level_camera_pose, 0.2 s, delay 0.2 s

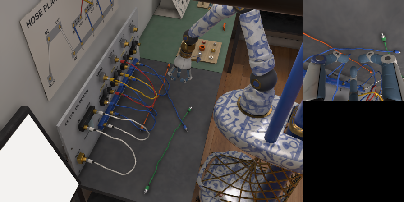R 125 1110 1208, -19 97 -11, -9 -13 -99, 27, tips 0 -21 132, 19 11 133, -19 11 133. Base. Camera 2029, -1 72 69, 100 1 0
R531777552481597489491487401027t500500500i500500500m500500500 B500500500

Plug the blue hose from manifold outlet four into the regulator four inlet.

R536780522488596476547484413027t500501500i499500500
